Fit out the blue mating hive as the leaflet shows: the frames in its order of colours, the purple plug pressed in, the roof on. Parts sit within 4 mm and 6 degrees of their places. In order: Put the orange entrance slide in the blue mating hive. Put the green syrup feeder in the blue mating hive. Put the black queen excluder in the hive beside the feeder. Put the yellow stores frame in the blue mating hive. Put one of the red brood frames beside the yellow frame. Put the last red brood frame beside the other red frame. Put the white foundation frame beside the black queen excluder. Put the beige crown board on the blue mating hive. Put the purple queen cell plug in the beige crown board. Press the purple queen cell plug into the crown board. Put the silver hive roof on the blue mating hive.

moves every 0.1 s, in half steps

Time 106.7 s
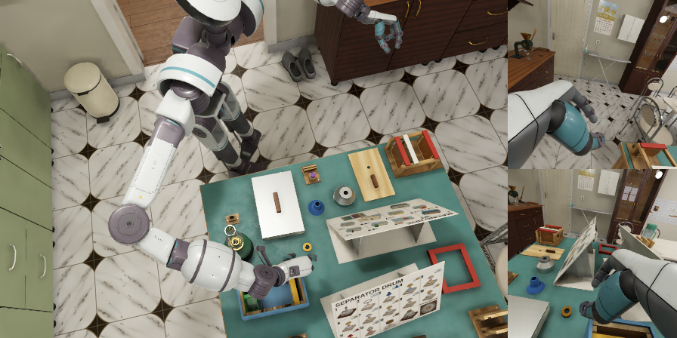C567 R521867316508592538600490502013t530536654i524595653m508543595e391779326 L623832524530572437409502459006t529464654i530419655m507457595e517816640

R554480601500496500500
R560484599500496500500
R564486597500496500500
R567486595500496500500
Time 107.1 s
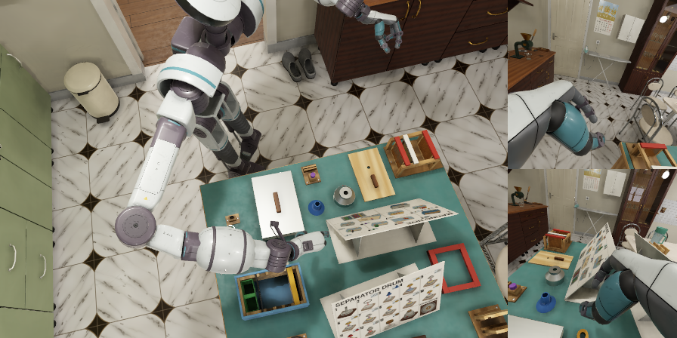C567 R533864336507593537599491505013t530536654i524595653m508543595e397779324 L623832524530572437409502459006t529464654i530419655m507457595e517816640

R570486593501496502500e564498483
R572490591e574492484
R575490589498496501500
R577492588
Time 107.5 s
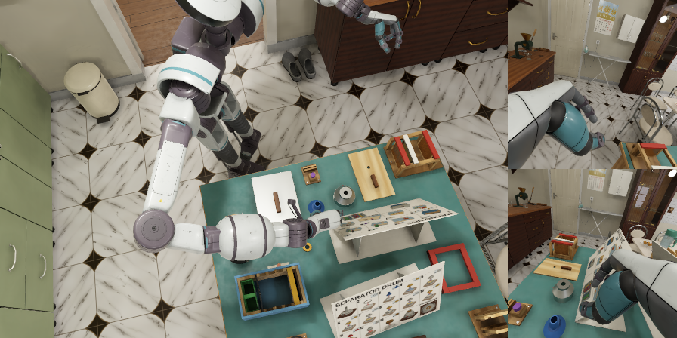C567 R547861355505593538599492507013t530536654i524595653m508543595e412778321 L623832523530572437409503459006t529464654i530419655m507457595e517816640

R580494586500496500500
R581496583500496500500
R581496583e608486499
R584496581498496501500e612482504
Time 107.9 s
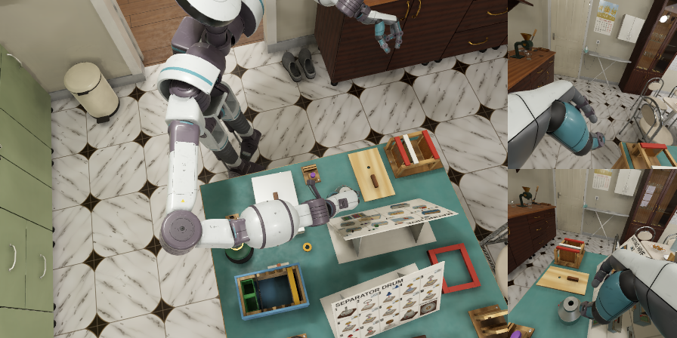C567 R565860374503593537599493510013t530536654i524595653m508543595e433776319 L623832523530572437409503459006t529464654i530419655m507457595e517816640

R586498580e613484510
R588500576500496500500e613488517
R588502573500496500500
R590502572
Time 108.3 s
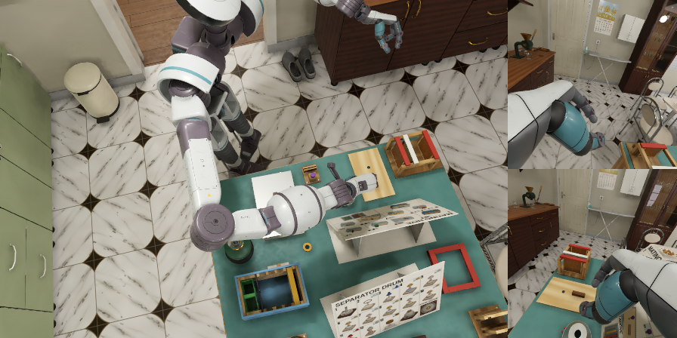C567 R583860389501593537599494513013t530536654i524595653m508543595e457773322 L623832524530572437409503459006t529464654i530419655m507457595e517816640

R590504569497498499500
R594504567497496499500e611494538
R595504566e611496546
R596508563498498501500e606502549
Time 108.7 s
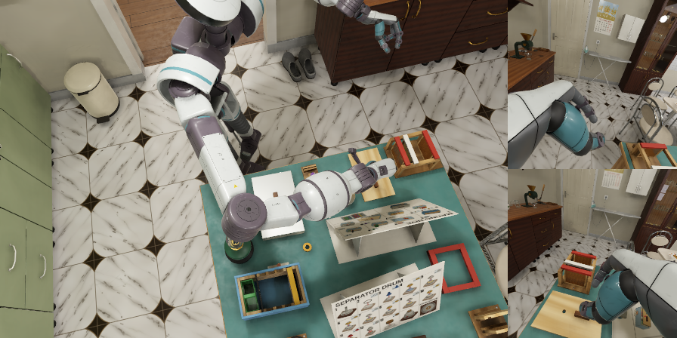C567 R602861403499593536599495516013t530536654i524595653m508543595e480773330 L623832523530572437409502459006t529464654i530419655m507457595e517816640

R598508559497498499500e602510554
R600512555497496499500e598518559
R602510554e594522564
R604512550499498498500e589528567
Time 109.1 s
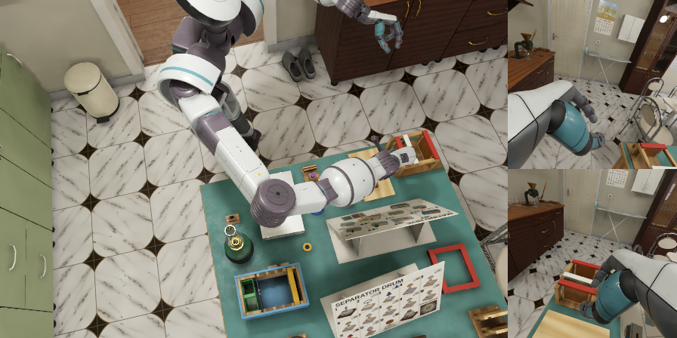C567 R622862415497594535598496518013t530536654i524595653m508543595e500777341 L623832523530572437409503459006t529464654i530419655m507457595e517816640

R605516547499498498500e588534573
R607518541499498498500e584540578
R610518537497498499500e582544585
R610522530497498499500e578550594
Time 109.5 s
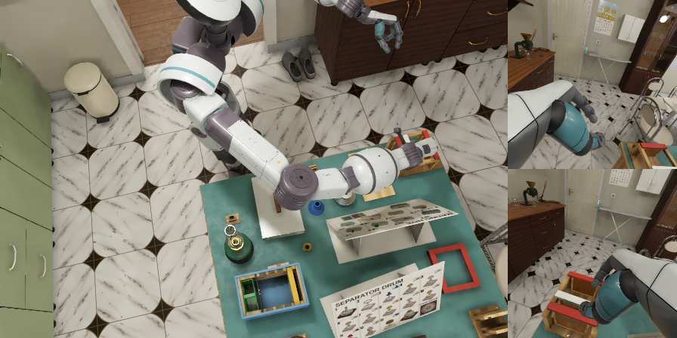C567 R644865424495594534598497521013t530536654i524595653m508543595e518785357 L623832524530572437409503459006t529464654i530419655m507457595e517816640

R609526525497498499500e575554604
R602522515e568550606
R589524510498498497500e559544605
R567522503e545534591
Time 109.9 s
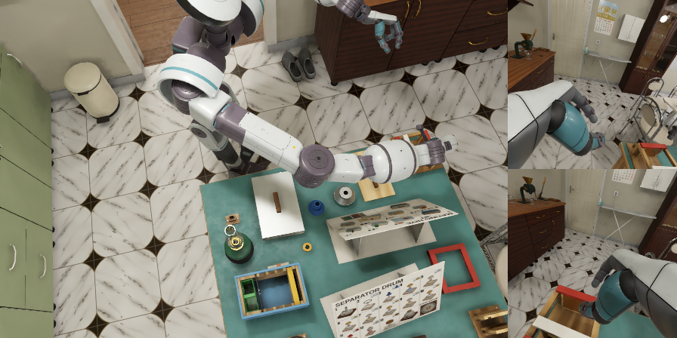C567 R662870429494594534597498522013t530536654i524595653m508543595e533796379 L623832524530572437409502459006t529464654i530419655m507457595e517816640

R546514500
R528508498
R512504497
hold
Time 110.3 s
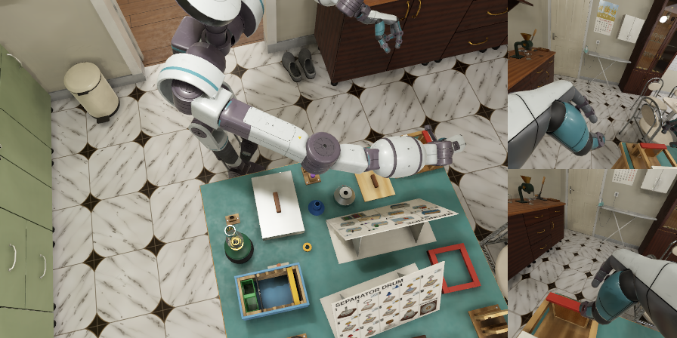C567 R670872430495594534597497523013t530536654i524595653m508543595e538799390 L623832524530572437409502459006t529464654i530419655m507457595e517816640

hold
hold
Rt500501500i505491501
Ri506492502
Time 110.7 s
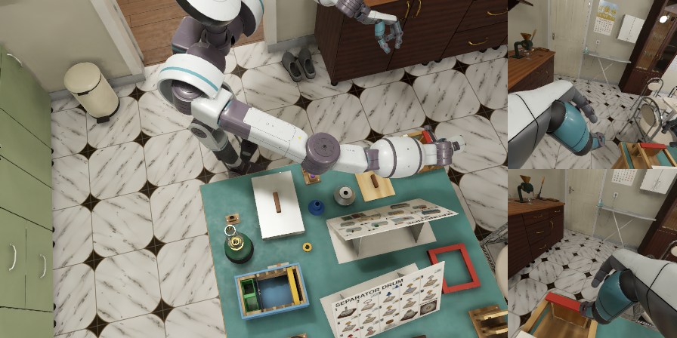C567 R670872429495594533597497523013t530536654i524595653m508543595e538799389 L623832523530572437409502459006t529464654i530419655m507457595e517816640

Ri505492502
Ri502491501
Ri500492500
hold
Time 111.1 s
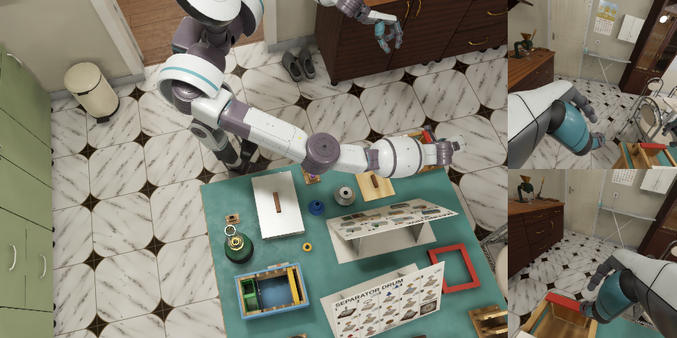C567 R670872429495594533597497523006t530537654i530583655m508543595e537799389 L623832524530572437409502459006t529464654i530419655m507457595e517816640

hold
Ri500499500
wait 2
R499508506
R497518514
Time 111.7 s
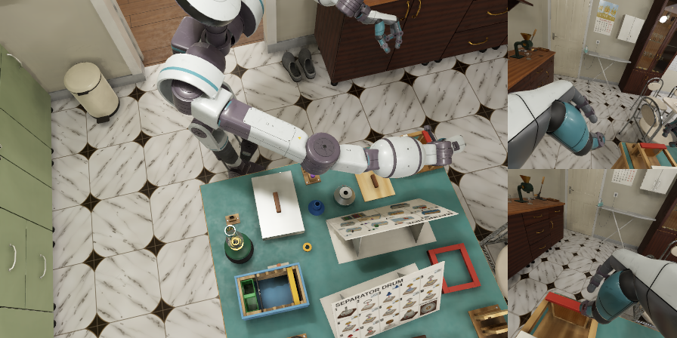C567 R670873430495594533597497523004t530537654i530579655m508543595e538799389 L623832523530572437409502459006t529464654i530419655m507457595e517816640

R495532525498500501500
R494538533
R494542538
R495546532
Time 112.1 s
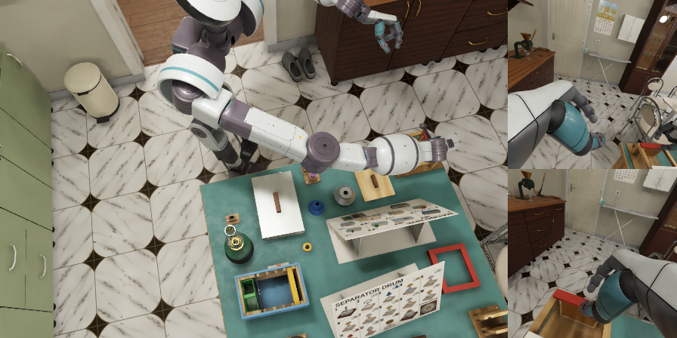C567 R669880435495594533597497523004t530537654i530579655m508543595e538803392 L623832524530572437409502459006t529464654i530419655m507457595e517816640

R496544519
R499536506
R500526500
R500522500
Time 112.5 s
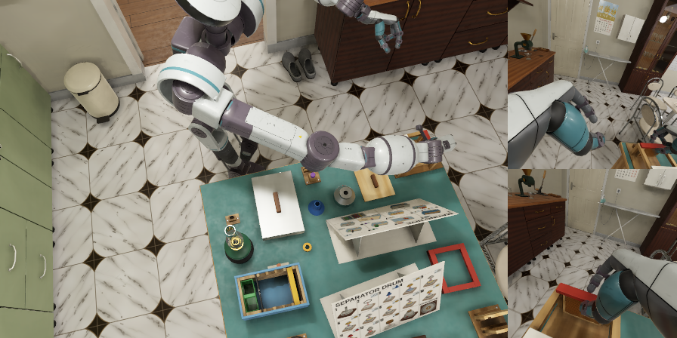C567 R669888438495594533597497523004t530537654i530579655m508543595e538808395 L623832523530572437409502459006t529464654i530419655m507457595e517816640

R500512500
hold
hold
hold
hold
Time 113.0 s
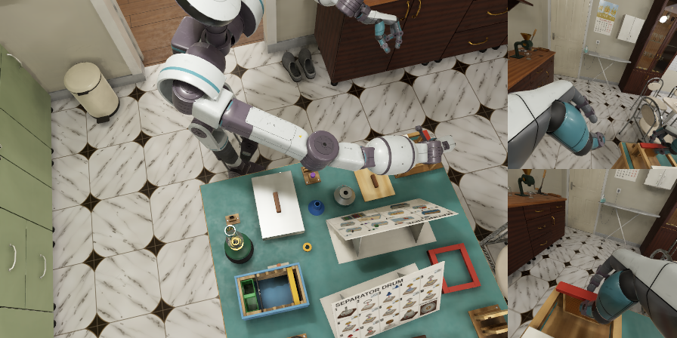C567 R669889438495594533597497523004t530537654i530579655m508543595e538809396 L623832524530572437409502459006t529464654i530419655m507457595e517816640

Rt499505500i500491500
hold
Ri500491500
Rt500507499i500491499
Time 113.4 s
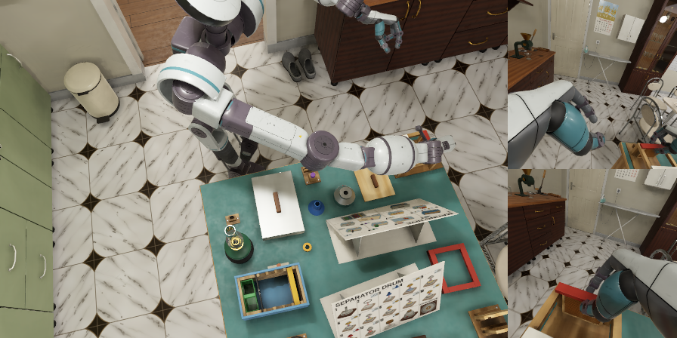C567 R669888438495594533597497523000t529538654i530574656m508543595e538808396 L623832524530572437409502459006t529464654i530419655m507457595e517816640

Rt500510498
Rt500514497i500489498
Rt500516496
Rt501518495
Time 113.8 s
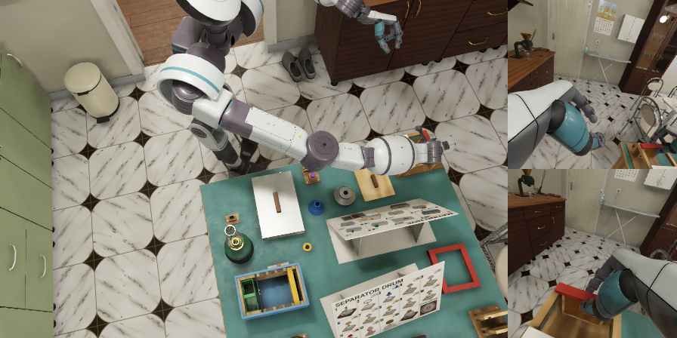C567 R669888438495594533597497523000t529539655i531574657m508543595e538808396 L623832523530572437409502459006t529464654i530419655m507457595e517816640

Rt503520494
hold
hold
R501494502
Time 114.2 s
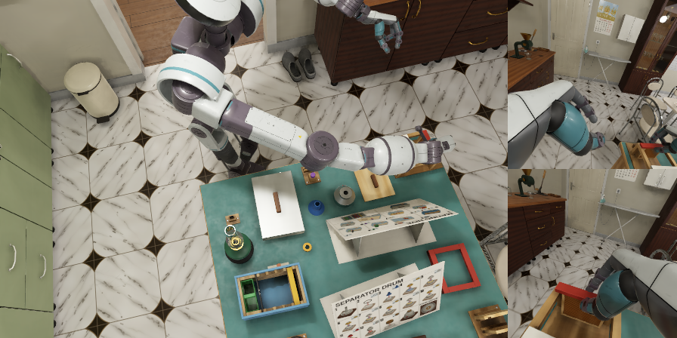C567 R669888438495594533597497523000t530542654i531576658m508543595e538808396 L623832523530572437409502459006t529464654i530419655m507457595e517816640

R501484502
R501472502e502474484
R500460500
R499448498
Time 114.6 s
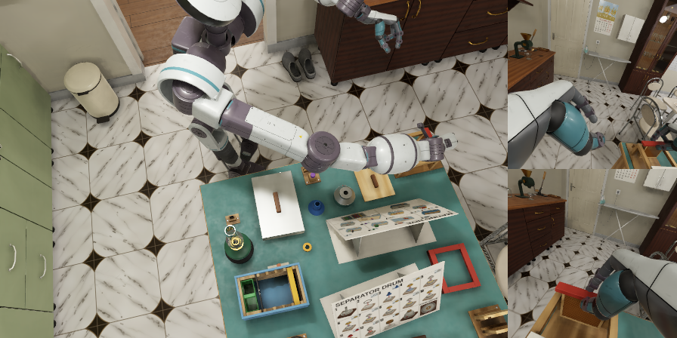C567 R669884438495595532597497523000t531543654i531577658m508543595e538804393 L623832524530572437409502459006t529464654i530419655m507457595e517815640

R498440501
R500432500
R500430500501500502500
R500434500e499456481
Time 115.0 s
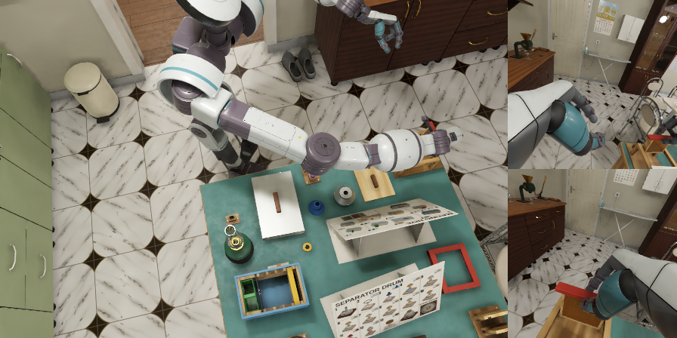C567 R669869438495594532597497523000t531543654i531577658m508543595e537797388 L623832523530572437409502459006t529464654i530419655m507457595e517816640

R500440500e500458486
R500452500
R499466503
R500484500
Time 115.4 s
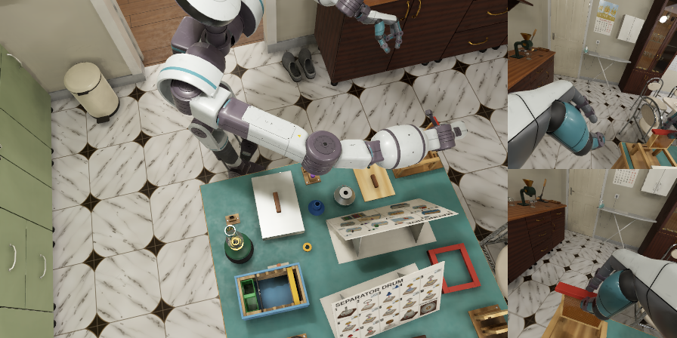C567 R669860438495594532597498523000t531543654i531577658m508543595e537790386 L623832524530572437409502459006t529464654i530419655m507457595e517816640

R500494500
hold
hold
hold
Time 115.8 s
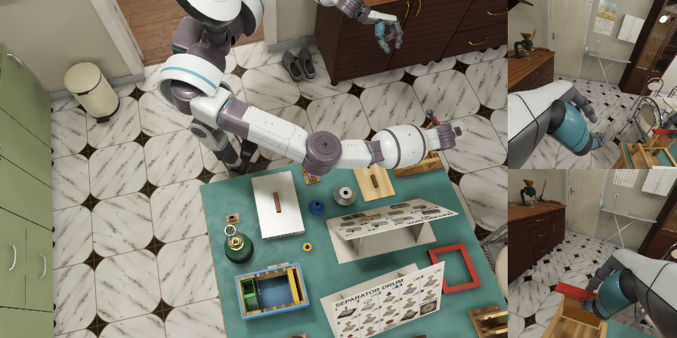C567 R669860438495594533597498523000t531543654i531577658m508543595e537790385 L623832523530572437409502459006t529464654i530419655m507457595e517816640

R495490496
R489478491
R479460480
R471448471
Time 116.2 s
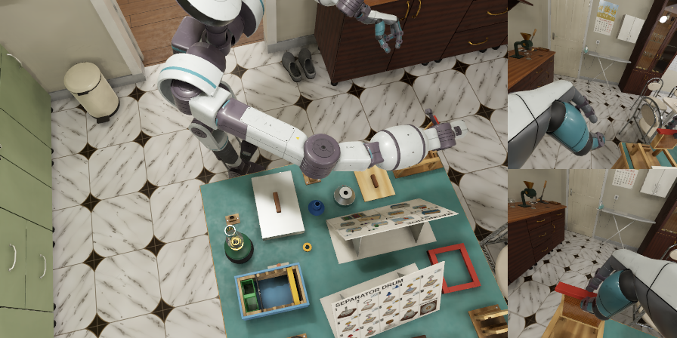C567 R667856436495594532597498523000t531543654i531577658m508543595e535787381 L623832524530572437409502459006t529464654i530419655m507457595e517815640

R457438462e462450429
R445432451502500499500e451442417
R434436438
R429438435500502500500
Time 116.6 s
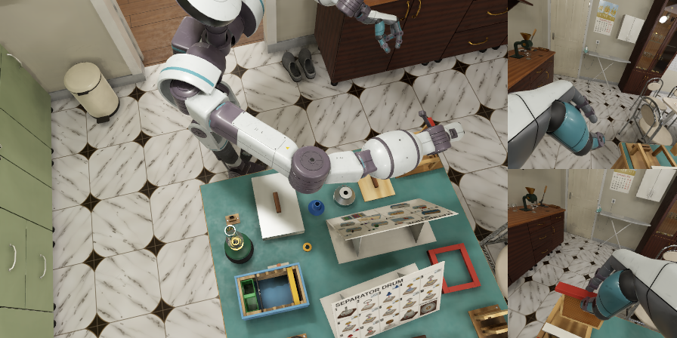C567 R657843427496595532597496522000t531543654i531577658m508543595e526776365 L623832524530572437409502459006t529464654i530419655m507457595e517815640

R425446432
R424450431e424466421
R422454427e421470426
R421458426501500502500e418474430
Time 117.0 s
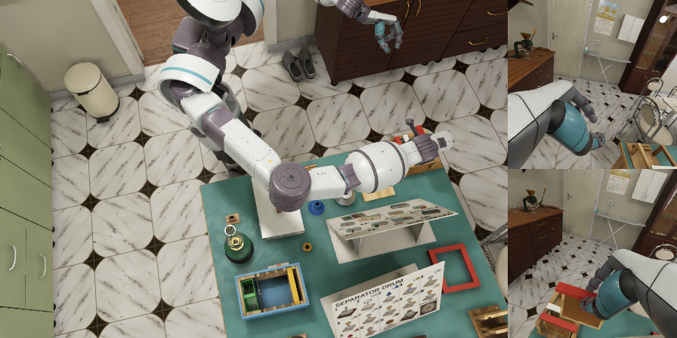C567 R641833413497595532598496521000t531543654i531578658m508543595e510769349 L623832524530572437409502459006t529464654i530419655m507457595e517816640

R421460426502500499500e415480435
R421466426e415486439
R419468424e413488443
R419472424
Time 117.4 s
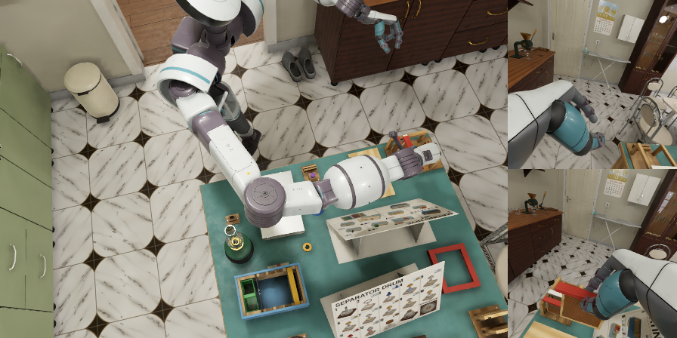C567 R623825396498595532598495520000t531543654i531578658m508543595e492765337 L623832524530572437409502459006t529464654i530419655m507457595e517816640

R419474424
R419472424500500500500
R417476424e407496459
R417478424e406496465
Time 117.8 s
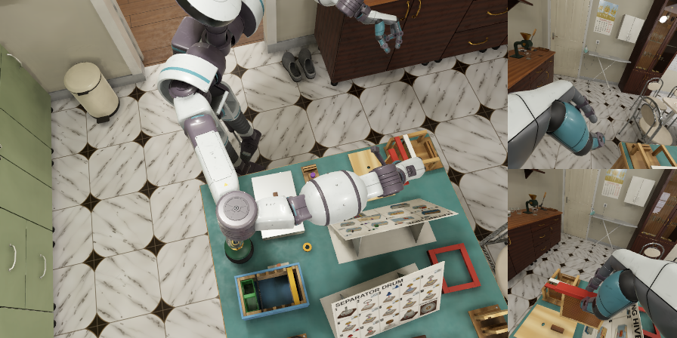C567 R609821383499595532598494520000t531543654i531578658m508543595e473765327 L623832523530572437409502459006t529464654i530419655m507457595e517816640

R417480424501500502500e407502469
R418482423e406506472
R417488421e407508476
R417488421498502501500
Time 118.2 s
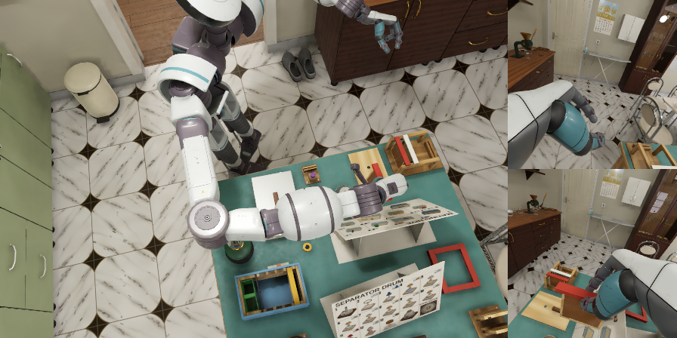C567 R592817368499595532598494520000t531543654i531578658m508543595e454766322 L623832524530572437409502459006t529464654i530419655m507457595e517816640

R417486421
R416492422
R417494424
R417494421500500500500
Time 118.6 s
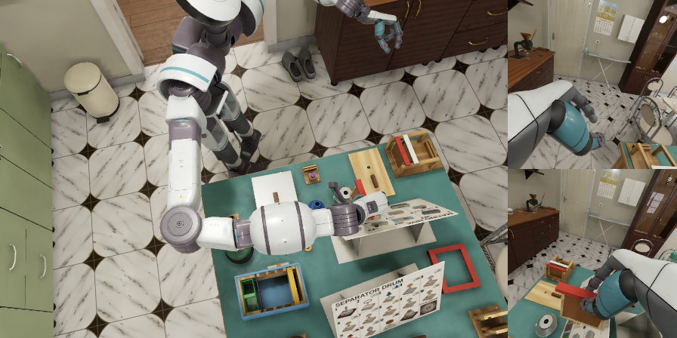C567 R573815350500595531598494518000t531543654i531578658m508543595e435769319 L623832524530572437409502459006t529464654i530419655m507457595e517816640

R417498421e420510499
R417502421e419508502
R417502424e426510505
R417506424500502500500e427514506
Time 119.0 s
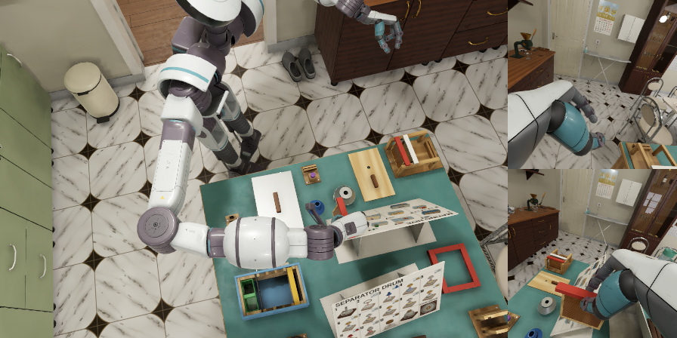C567 R556815335501595532598493518000t531543654i531578658m508543595e418771320 L623832524530572437409502459006t529464654i530419655m507457595e517816640

R418506423
R418514423
R418518423
R419520424500500500500
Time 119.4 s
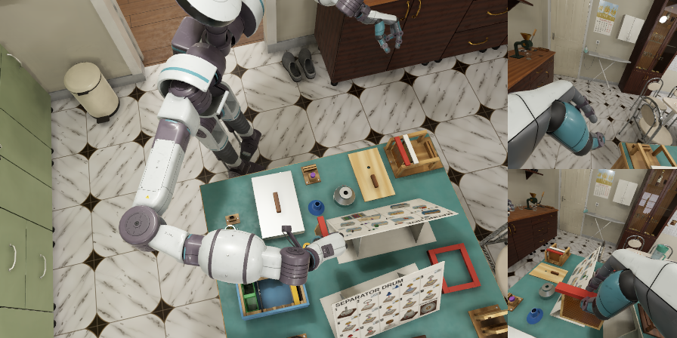C567 R541818321502595532598492517000t531543654i531578658m508543595e404774322 L623832524530572437409502459006t529464654i530419655m507457595e517815640

R421526426
R422534427
R423542429500502500500
R426548430
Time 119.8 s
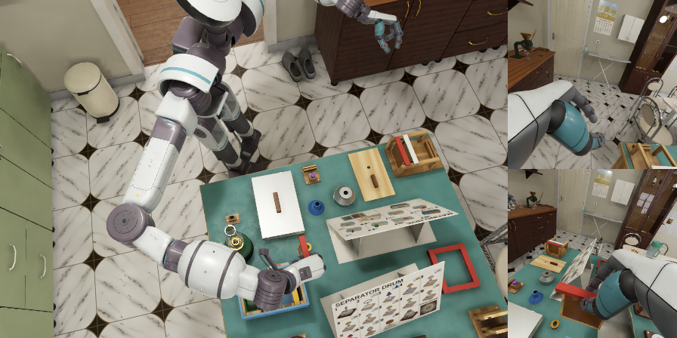C567 R523825304503595532598491516000t531543654i531578658m508543595e394776325 L623832524530572437409502459006t529464654i530419655m507457595e517815640

R429558435
R437568439
R446578449498502501500
R457584459
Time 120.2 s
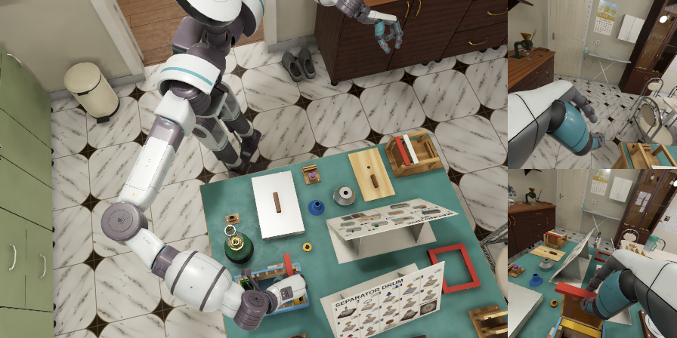C567 R512838294503595532598491516000t531543654i531578658m508543595e388777327 L623832524530572437409502459006t529464654i530419655m507457595e517815640

R468580471
R479570480499500498500
R488552489
R491534494
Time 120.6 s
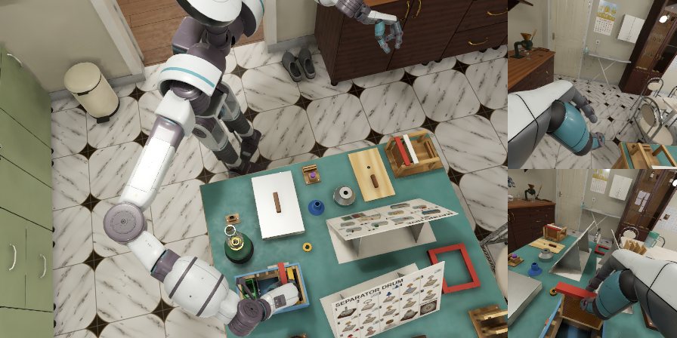C567 R506853289504595532598491516000t531543654i531578658m508543595e389778327 L623832523530572437409502459006t529464654i530419655m507457595e517816640

R495516496
hold
R500500500
hold
hold
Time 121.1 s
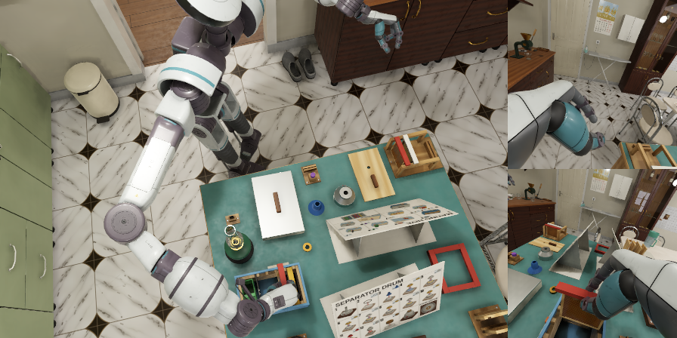C567 R506854289504595531598491516000t531543654i531578658m508543595e389778327 L623832524530572437409502459006t529464654i530419655m507457595e517816640

R500510500
R500524500497500499500
R500538500
R500542500496502498500
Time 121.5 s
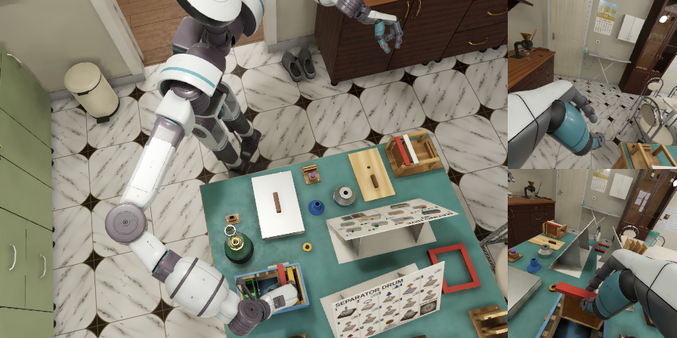C567 R506859289504595530598491516000t531543654i531578658m508543595e390778327 L623832524530572437409502459006t529464654i530419655m507457595e517816640

R500546500
R499546498496502498500
R499546498496500498500
R498546501496500498500
